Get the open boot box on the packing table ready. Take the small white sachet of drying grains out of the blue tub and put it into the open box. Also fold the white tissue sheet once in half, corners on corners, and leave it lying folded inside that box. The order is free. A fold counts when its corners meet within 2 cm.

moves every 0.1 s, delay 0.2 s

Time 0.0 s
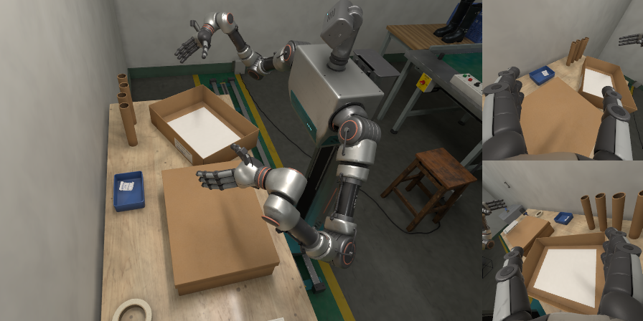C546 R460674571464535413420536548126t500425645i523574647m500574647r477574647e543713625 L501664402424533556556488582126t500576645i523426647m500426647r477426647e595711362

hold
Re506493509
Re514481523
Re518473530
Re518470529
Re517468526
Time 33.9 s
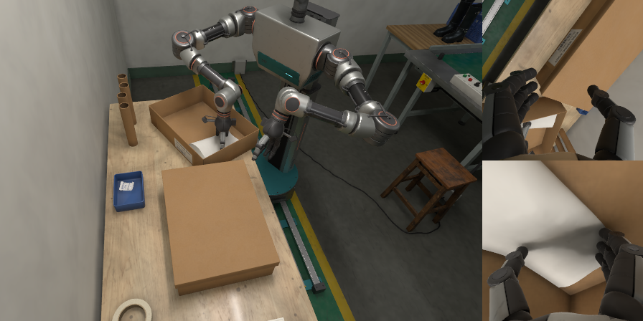C546 R500746512499598482500518598114t500433645i523565646m500565647r477565647e447668586 L539704452468587463450451429082t500551645i523451647m500451647r477451647e638663454

R493495501492514501500
R491497500495516501500r500501500
R491498500496517501500
R491497500497517501500t500499500i500501500m500501500
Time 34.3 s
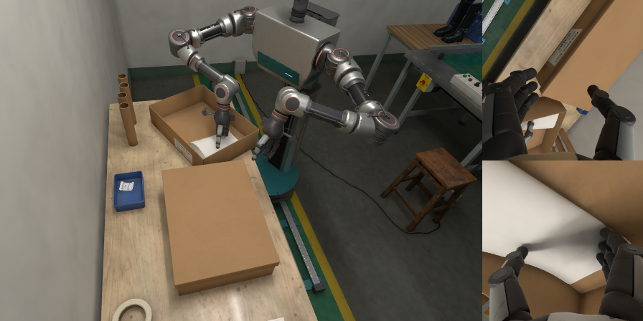C546 R496743512493595470520531593116t500432645i523566647m500566647r477566647e444671592 L539704452468587463450451429082t500551645i523451647m500451647r477451647e638663454

R491497501497517501500
R491498502497517502500i500501500m500501500r500501500
R492498502497517502500i500501500
R493498502497516501500t500499500i500501500m500501500r500501500
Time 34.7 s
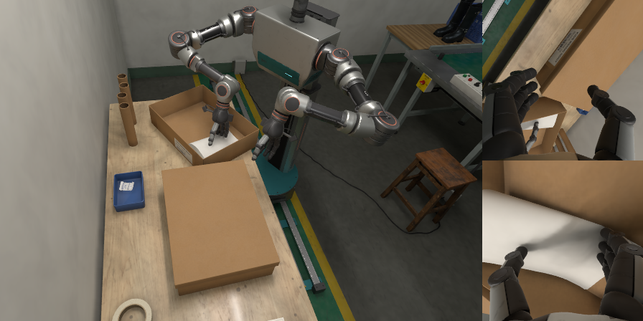C546 R493742513485594468540535585118t500431644i523567647m500567647r477567647e444674593 L539704452468587462450451429082t500551645i523451647m500451647r477451647e637663454

R492502501502514497500
R492506500508512494500i500501500m500501500r500501500
R493509500510511492500
R493510500511510491500
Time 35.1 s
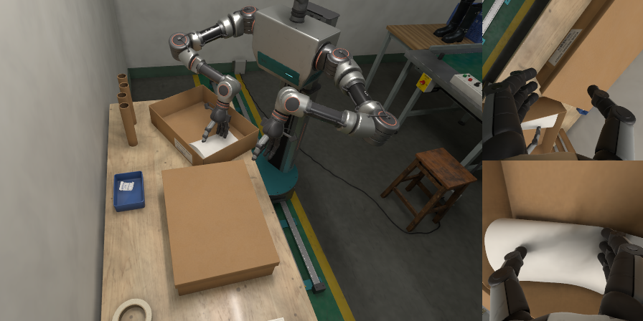C546 R489742513479594473559534573120t500430644i523568646m500568647r477568647e445675592 L539704452468587462450451429082t500551645i523451647m500451647r477451647e637663454

R493511501511509490500
R494511501510508490500
R495510501509507490500
R497508500508505492500t500498500i500502500m500502500r500502500
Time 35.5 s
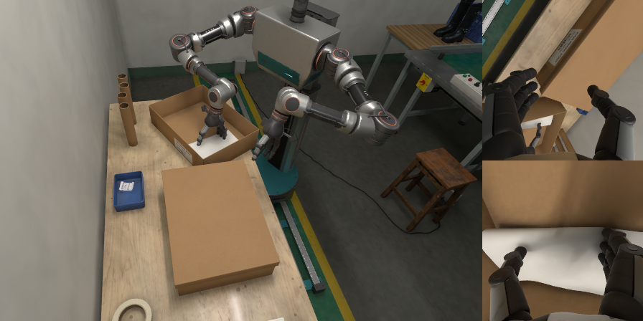C546 R486748514493600493574510566121t500430644i523568646m500568647r477569646e446677591 L539704452468587462450451429082t500551645i523451647m500451647r477451647e637663454

R499505500504503496500t500497500i500504500m500503500r500503500
R500502500501501499500t500497501r500502500
Rt500497501i500503500
R499502501t500497500i500503500m500501500r500501500
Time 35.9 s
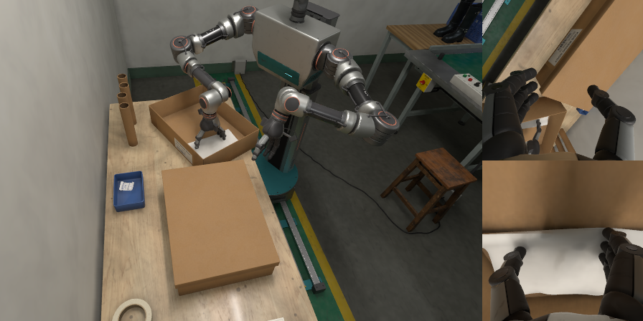C546 R485750514501600500578499562124t500429644i523571646m500571646r477571646e447678590 L539704452468587462450451429082t500551645i523451647m500451647r477451647e637663454

Rt500495499i500504500m500502500r500503500
R499502500t500495499m500502500r500502500
hold
R499501500
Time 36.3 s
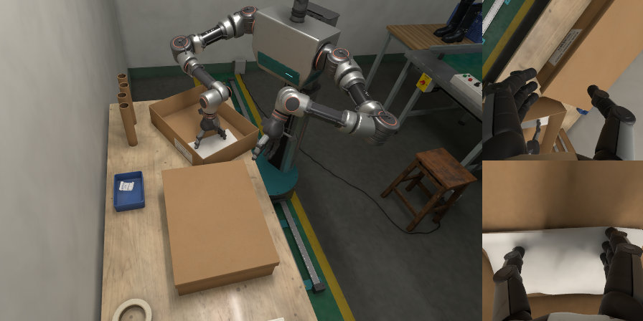C546 R485750515500600500578500563126t500425645i523575646m500573646r477574646e447678590 L539704452468587462450451429082t500551645i523451647m500451647r477451647e637663454

R499496500
R499490500
R499484501t500501500i500499500
R499479502t500505501i500495500m500496500r500496500
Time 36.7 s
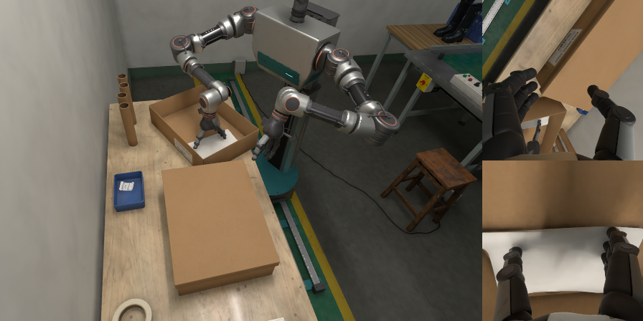C546 R485748515501600501578499563126t500422644i523576647m500574646r477574646e446677590 L539704452468587463450451429082t500551645i523451647m500451647r477451647e637663454

R497473503t500505502i500497501m500498501r500498501
R495467505t500512504i500494502m500494502r500494502e492479506
R493461507t500504500i500497500m500496500r500496500e491474507
R492458508t500505499i500494499m500493499r500493499
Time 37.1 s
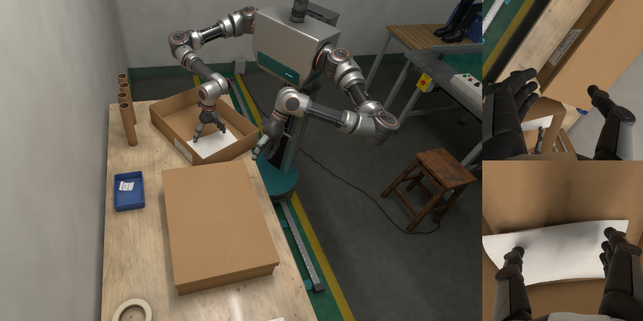C546 R484736516501600500578500562126t500427646i523572647m500571647r477571647e444670592 L539704452468587463450451429082t500551645i523451647m500451647r477451647e638663454

R492457509t500507498i500492499m500491499r500491499
R492458509t500508498i500491499m500490499r500490499
R492461508t500508499i500490499m500496500r500496500
R493466507t500507499i500496499m500495500r500495500
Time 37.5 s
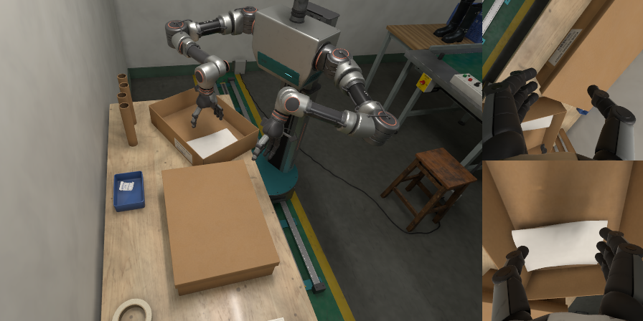C546 R480717520500600500578500562106t500436646i523562647m500560647r477560647e440659596 L539704452468587463450451429082t500551645i523451647m500451647r477451647e638663454

R496480504t500505500i500496500m500496500r500496500
Rt500502501i500497500m500495500r500495500
Rt500513502i500489501m500489501r500489501
Rt500501500i500498500m500499500r500499500
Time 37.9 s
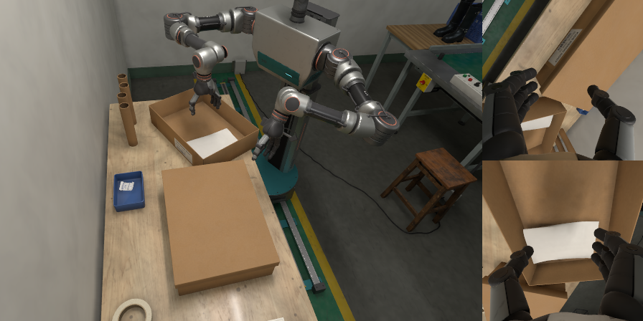C546 R479707522501600500578499563095t500442645i523556647m500555647r477555647e439654598 L539704452468587462450451429082t500551645i523451647m500451647r477451647e638663454

R500501500m500501500r500501500
R500506498499501502500t500495499i500504500
R501511495497501504500t500496499i500504500m500504500r500504500
R502516493495500506500t500496499i500506500m500506500r500506500
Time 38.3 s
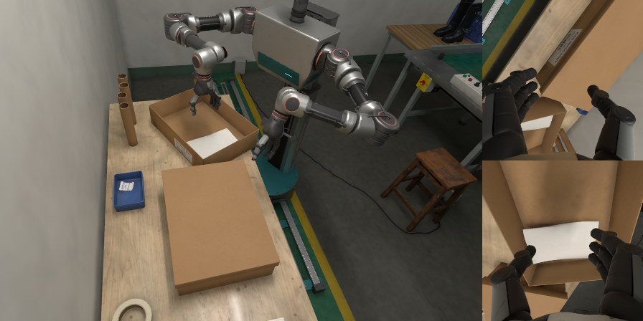C546 R479709521499600499579502562092t500443646i523554647m500553647r477553647e439655598 L539704452468587462450451429082t500551645i523451647m500451647r477451647e637663454

R502518492494500507500t500499500i500502500m500503500r500503500
R503518493494501507500t500494500i500506500m500506500r500506500
R503518493494501506500t500498500i500501500m500502500r500502500
R503519493494501507500t500493500i500507500m500507500r500507500
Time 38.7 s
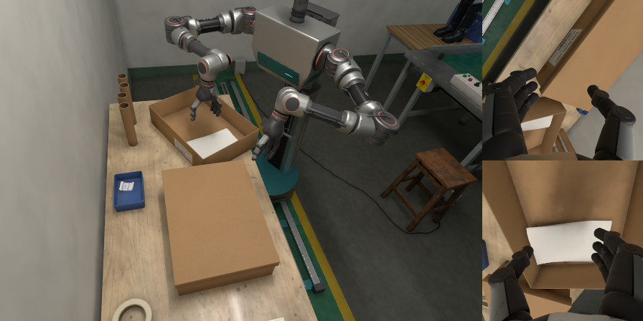C546 R479716518489599492578513561099t500441645i523557647m500557647r477557647e440659596 L539704452468587462450451429082t500551645i523451647m500451647r477451647e637663454

R503519493494501507500t500498500i500502500m500502500r500502500
R503518493494501507500t500493500i500507500m500507500r500507500
R503518493494501507500t500498500i500502500m500502500r500502500
R503519494495500506500t500493500i500507500m500506500r500506500e504509495
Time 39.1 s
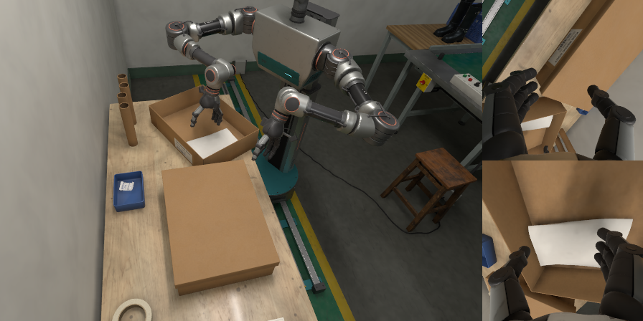C546 R480725514477596483577528557112t500435645i523564647m500564647r477564647e442664593 L539704452468587462450451429082t500551645i523451647m500451647r477451647e637663454

R501520496496500505500t500498500i500502500m500501500r500501500
R499522497497500503500t500493500i500506500m500506500r500506500
R499523498498500502500t500498500i500501500m500502500r500502500
R498520499t500494500i500506500m500506500r500506500
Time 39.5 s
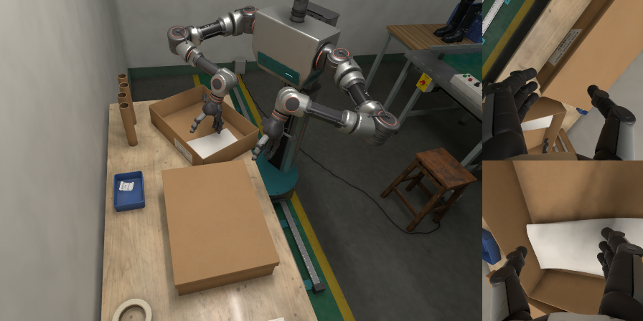C546 R480735512471593479575536556122t500429645i523570647m500569647r477569647e444669591 L539704452468587462450451429082t500551645i523451647m500451647r477451647e637663454

R499518500499500501500
R499514500
R500510500m500501500
R502506502501500499500
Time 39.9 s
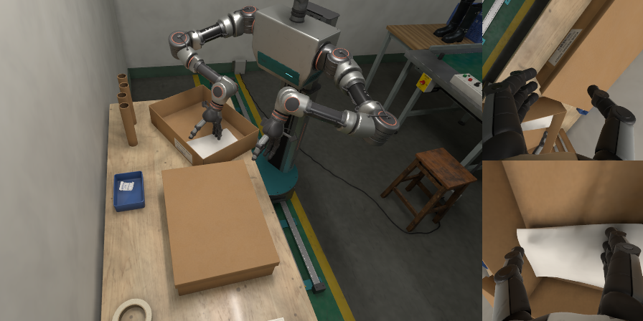C546 R480741512470593478574538555126t500425645i523574647m500574647r477574647e445674591 L539704452468587462450451429082t500551645i523451647m500451647r477451647e637663454

R504502504
R505501505501500498500
R506501506502500498500
R505501505502500498500i500500499
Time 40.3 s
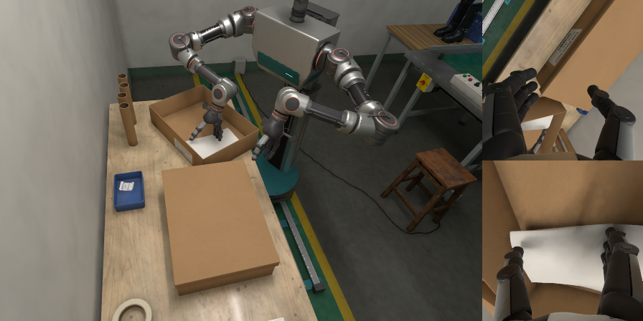C546 R482743514472594479575535556126t500424645i523574647m500574647r477574647e445675592 L539704452468587462450451429082t500551645i523451647m500451647r477451647e637663454

R504501504501500498500
R503501502
hold
hold
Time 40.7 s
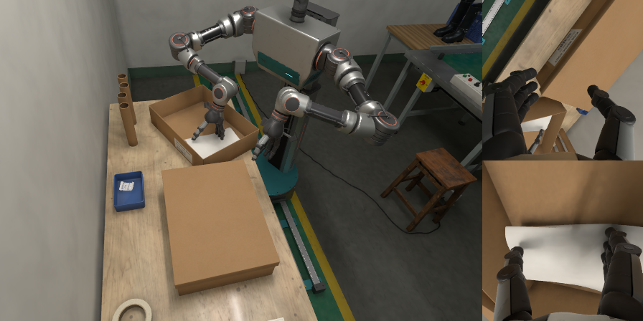C546 R483743515474595480576533556126t500424645i523574646m500574647r477574647e445675592 L539704452468587462450451429082t500551645i523451647m500451647r477451647e638663454

hold
R499502500502500498500
R498505499504500495500
R498506498505500493500
R498506498506499493500
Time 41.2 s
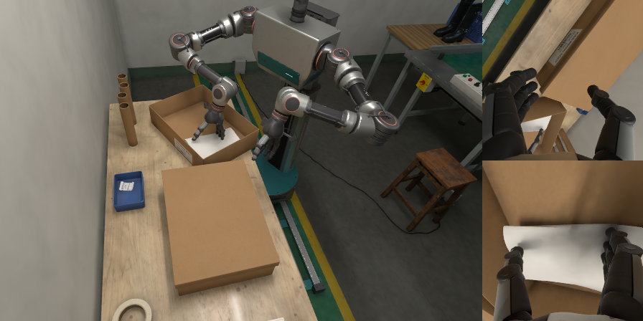C546 R483745515479596484577526557126t500424645i523574646m500574647r477574647e445675592 L539704452468587462450451429082t500551645i523451647m500451647r477451647e638663454

R498507498506499493500
R499507498506499492500
R499507498506498492500
R499507498506498493500i500500501r500500499
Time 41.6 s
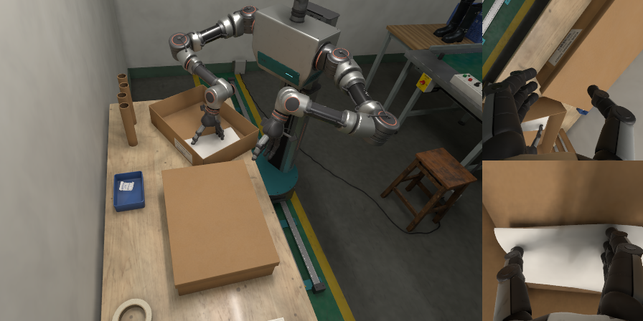C546 R483747515490599492579513560126t500424645i523574646m500574647r477574647e445675592 L539704452468587462450451429082t500551645i523451647m500451647r477451647e637663454

R500506498505499494500m500499499
R500505499504499495500
hold
hold
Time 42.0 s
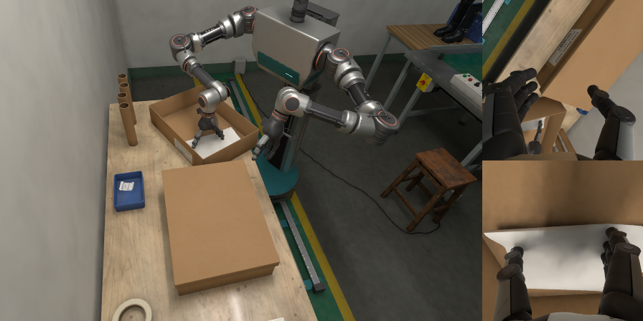C546 R483750514500600500578500563126t500424645i523574647m500573646r477574646e446676590 L539704452468587462450451429082t500551645i523451647m500451647r477451647e637663454

R500501500500500500500
Rm500501501
R500497500t500501500
R500492500i500500499
R499486500
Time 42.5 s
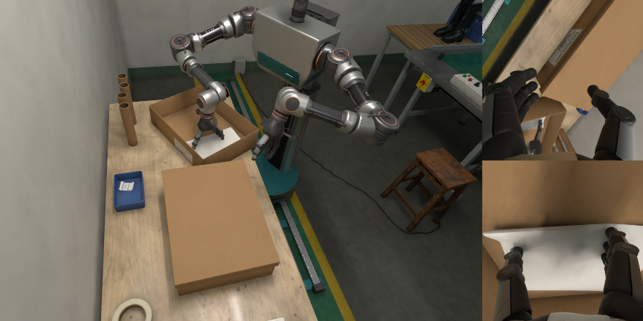C546 R483749514500600500578499563126t500424645i523574647m500575646r477574646e446676590 L539704452468587462450451429082t500551645i523451647m500451647r477451647e637663454

R500482501
R500477502
R499471503t500499500e495480501
R500466504e495477501
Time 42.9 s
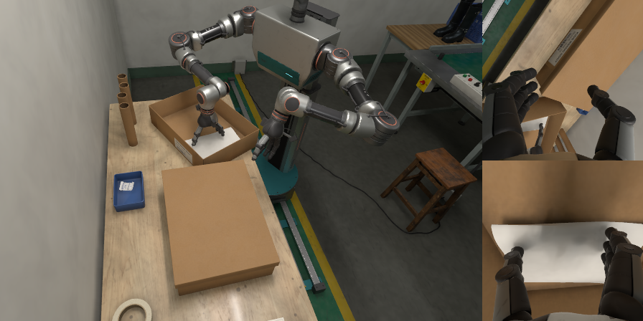C546 R483741515500600500578500563126t500425645i523574646m500574647r477574646e445672591 L539704452468587462450451429082t500551645i523451647m500451647r477451647e638663454

R500462505
R500461505
R500463505
R500465505
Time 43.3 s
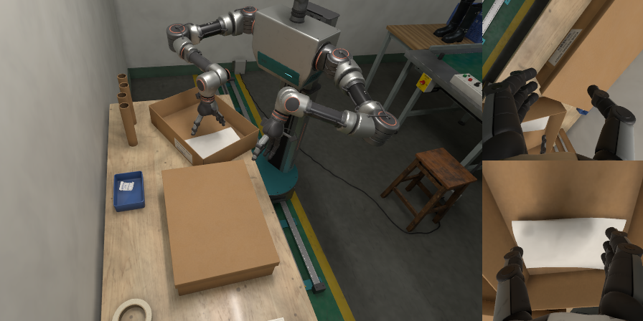C546 R483725517500600500578500563126t500424645i523574646m500574647r477574646e442662593 L539704452468587463450451429082t500551645i523451647m500451647r477451647e637663454

R500469505
R499481503
hold
hold
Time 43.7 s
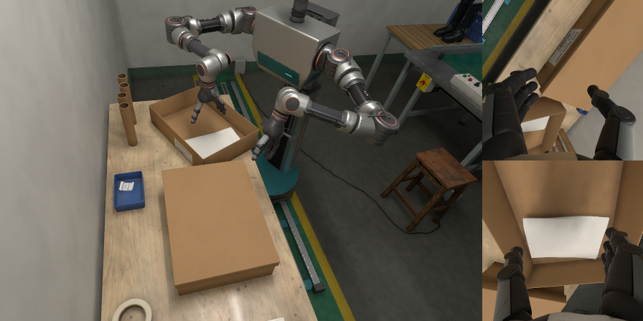C546 R483712519500600500578500563126t500424645i523574646m500574647r477574646e441656594 L539704452468587462450451429082t500551645i523451647m500451647r477451647e637663454

hold
hold
R500501498500504501500t500502500i500498501m500498500r500498501
R499502497500508502500t500505501i500497501r500496501
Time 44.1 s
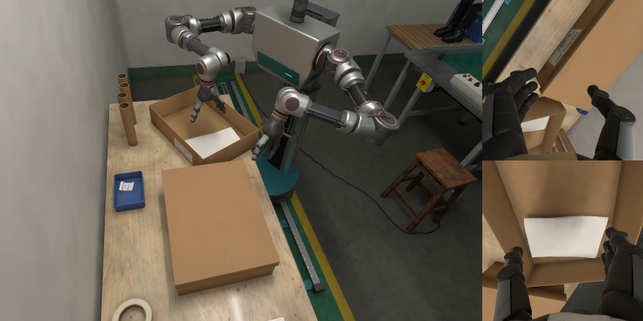C546 R483712519501600500578500563126t500424645i523574646m500574647r477574646e441656594 L539704452468587463450451429082t500551645i523451647m500451647r477451647e637663454

R499502496499510503500t500502499i500497500r500497500
R498502496499511504500t500504500i500495500m500496500r500495500
R498502496499511504500t500503500r500496500
R498502496499512504500t500504500i500496500m500496500r500495500
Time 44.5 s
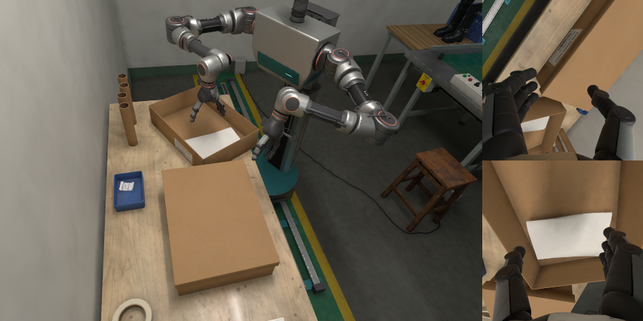C546 R482713517495600500587504549124t500429645i523569647m500570647r477569647e442656592 L539704452468587462450451429082t500551645i523451647m500451647r477451647e637663454

R499503496499512504500t500503500i500496500m500497500r500496500
R499503496499512503500t500503500i500496500m500497500r500496500
R498503496498512503500t500503499i500496499m500497499r500496499
R498503496498512504500t500505499i500496499m500495499r500496499
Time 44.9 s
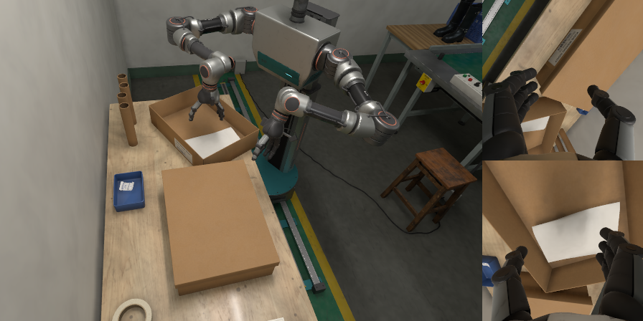C546 R481714515491600500594509534116t500432646i523564647m500566647r477564647e443656590 L539704452468587462450451429082t500551645i523451647m500451647r477451647e637663454

R498503496499511504500t500503500i500496500m500497500r500496500
R498502495499511504500t500505500i500495500m500496500r500494500e504495493
R499502495499512503500t500503500i500495500m500495500e505495493
R499503496499512503500t500506500i500495500m500493500r500495500e504499493
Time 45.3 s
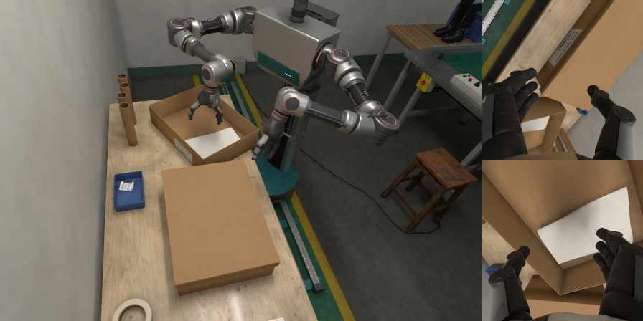C546 R480715513484599500598516514106t500437645i523558647m500561647r477557646e445655587 L539704452468587462450451429082t500551645i523451647m500451647r477451647e637663454

R498503496499512504500t500508500i500495500m500496500r500496500e505502492
R498503496499512504500t500505500i500494500m500496500r500494500
R498504495499512504500t500508500i500494500m500496500
R498504495500512504500t500504500i500494500m500496500r500494500
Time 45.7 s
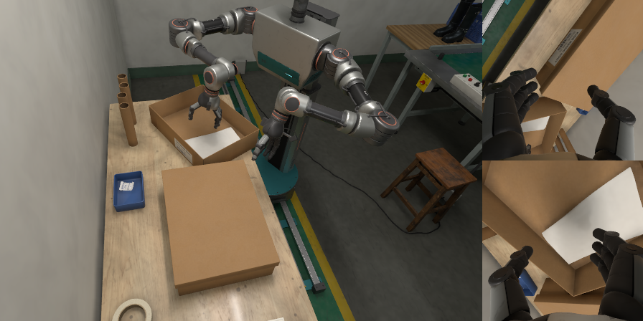C546 R479717511479598502598521498095t500443645i523553646m500556647r477553646e447655584 L539704452468587462450451429082t500551645i523451647m500451647r477451647e637663454

R498505495500513504500t500508500i500495500m500495500
R498506494501513504500t500504500i500494500m500495500r500494500
R498507494502514505500t500507500m500495500
R498508494502514505500t500504500i500494500m500495500r500494500
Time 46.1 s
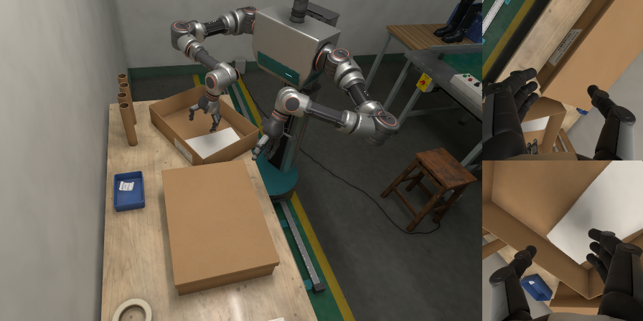C546 R478719509474596507594527479084t500449645i523547646m500550647r477547646e450656579 L539704452468587462450451429082t500551645i523451647m500451647r477451647e637663454

R498509493502514505500t500507500m500495500
R498509493503515505500t500504500i500495500m500495500r500495500e515496484
R497509494503515505500t500507500i500496500m500495500r500496500e516488483
R497508494502514505500t500504500i500495500m500495500r500495500e516488483
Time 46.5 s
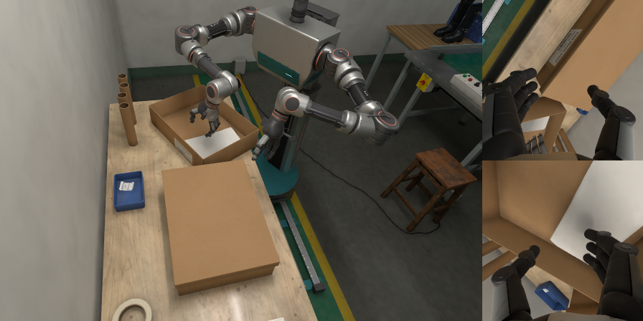C546 R477723507470594518585535459073t500454645i523541646m500545647r477541646e456657572 L539704452468587462450451429082t500551645i523451647m500451647r477451647e637663454

R497509494502514505500t500504500i500495500m500495500r500495500e516497484
R497509493502514505500t500504500i500495500m500495500r500495500
R498508493503514505500t500505500i500495500m500495500r500495500
R498508494503514505500t500505500i500495500m500495500r500495500e519503485
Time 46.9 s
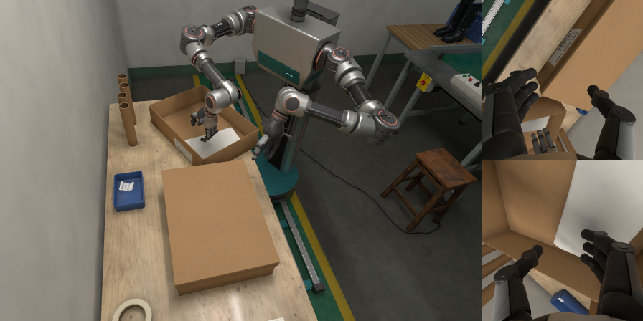C546 R475727504468590530569544442061t500459645i523535646m500539647r477535646e463655565 L539704452468587462450451429082t500551645i523451647m500451647r477451647e637663454

R498508495502512505500t500505500i500496500m500495500e517501488
R498507495502511504500t500505500i500496500m500495500r500496500
R499511497502509503500t500505500m500495500
R501516499503506503500t500506500i500497500m500495500r500497500
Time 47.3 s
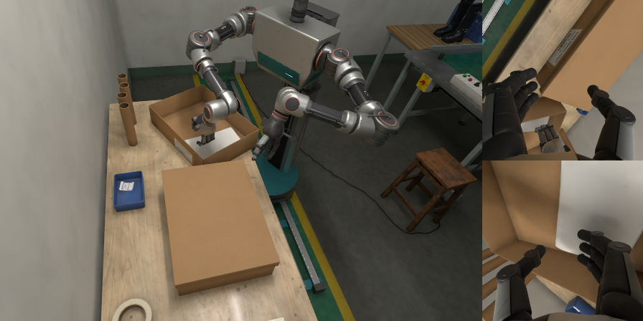C546 R474730502469587539555550433052t500464645i523531646m500534647r477531646e471657559 L539703452468587462450451429082t500551645i523451647m500451647r477451647e637662454

R501519499504505503500t500504499m500498500
R501521499504506504500t500511497i500494499m500494499r500494499
R502519499503504503500t500503499i500499500m500498500r500499500
R501515500501502501500t500508498i500496499m500495499r500496499
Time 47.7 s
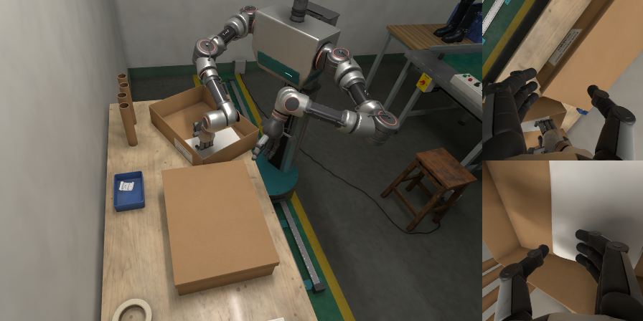C546 R475739501469582548545557431039t500472644i523527646m500528646r477527646e479665555 L539704452468587462450451429082t500551645i523451647m500451647r477451647e637662454

R500512500t500497501i500502500m500501500r500502500
R499511500t500497501m500501500
R500510500i500502501r500502501
R500508500
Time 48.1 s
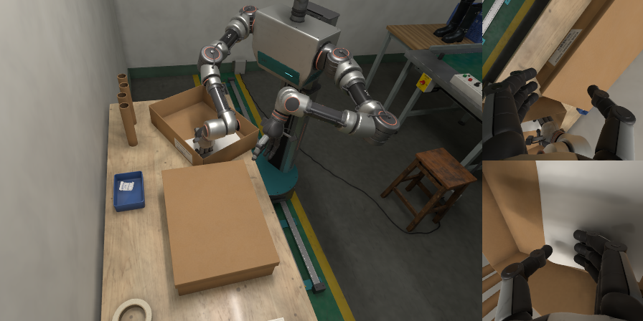C546 R475744501470582549544557431038t500472644i523527646m500528646r477527646e482670554 L538704452468587462450451429082t500551645i523451647m500451647r477451647e638662454

R499505501496500498500
R498503503492500495500
R497503504490500493500i500501500r500501500e467489518
R497503504488500492500
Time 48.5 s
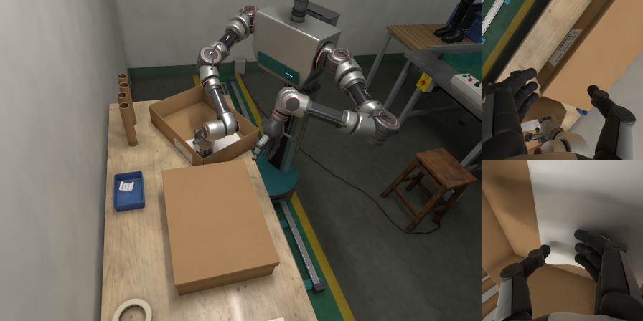C546 R474747502473587542546550427039t500471645i523527646m500527646r477527646e477670557 L539704452468587463450451429082t500551645i523451647m500451647r477451647e638662454

R497503504488500491500i500502500
R497504504488500491500
R497504505488500491500m500501501
R497505505488500491500i500503501m500502501r500502501
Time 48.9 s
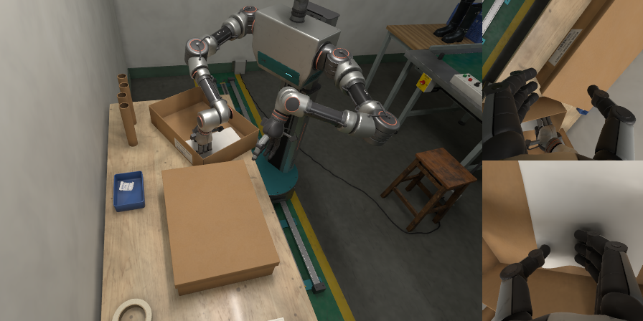C546 R474747503483595526551532420039t500471645i523527646m500527646r477527646e463667567 L539704452468587463450451429082t500551645i523451647m500451647r477451647e638663454

R497505504488500491500r500502501
R497506504488500491500
R498506503489500492500r500502500
R498505503491500494500
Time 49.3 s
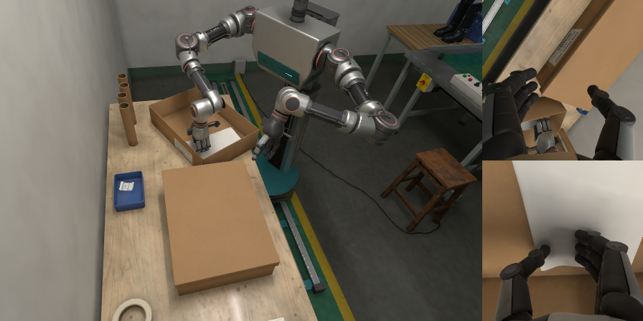C546 R473749504495600507554509416040t500471645i523528646m500528647r477528647e452668579 L539704452468587462450451429082t500551645i523451647m500451647r477451647e638663454

R499504502495500496500
R500502501i500502501
R500498500r500499500e500496498
R500493499t500499501i500499500m500499500e500492497
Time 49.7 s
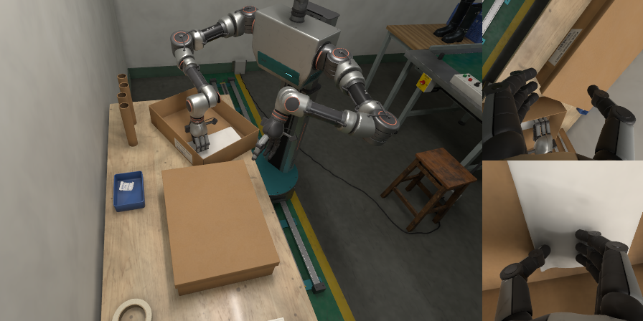C546 R473749505501600498554498416040t500471644i523529647m500529647r477529647e448670585 L539704452468587462450451429082t500551645i523451647m500451647r477451647e638663454

R501486499t500499501
R503481498
R506476494
R509471490
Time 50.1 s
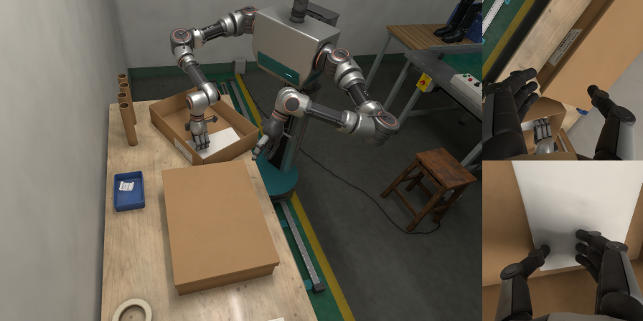C546 R474742504501600499554498416041t500470645i523529647m500528647r477528647e447666585 L539704452468587462450451429082t500551645i523451647m500451647r477451647e637663454

R511467487
R513464485
R515465482
R516468477500500501500e517481479
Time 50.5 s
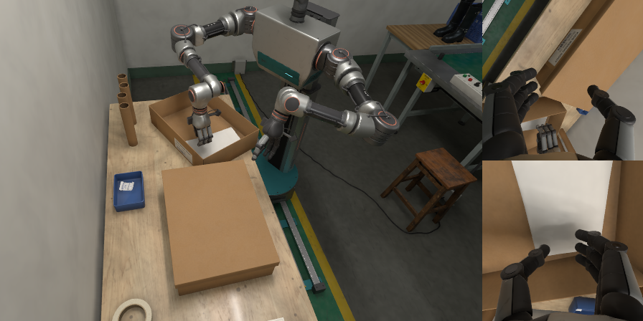C546 R479727498501600498554498416040t500470645i523528647m500528647r477528647e450659580 L539704452468587462450451429082t500551645i523451647m500451647r477451647e637663454

R519474472499500502500e523482475
R521478467499500503500
R521483465499500503500
R520486464498500504500
